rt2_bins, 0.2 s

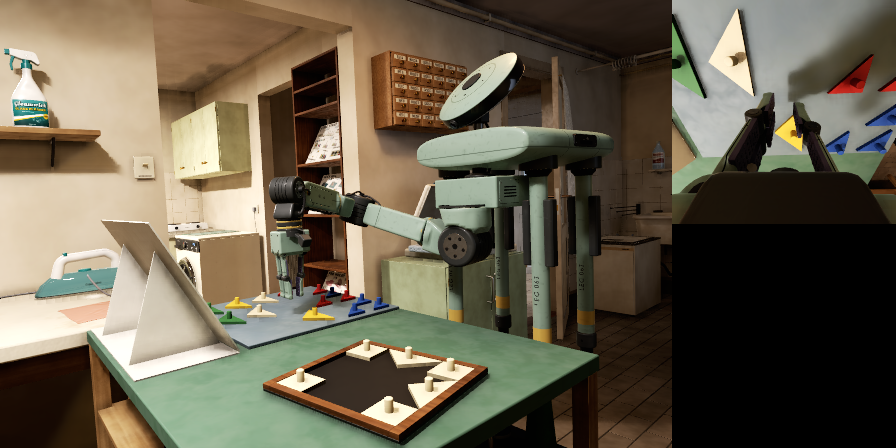R 649 -190 68, 0 1 -100, -100 2 0, 24. Base. Camera 1194 773 294, -58 -81 -6, -81 58 -5

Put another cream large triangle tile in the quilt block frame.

0 126 84 128 128 128 128 204 128 128 128
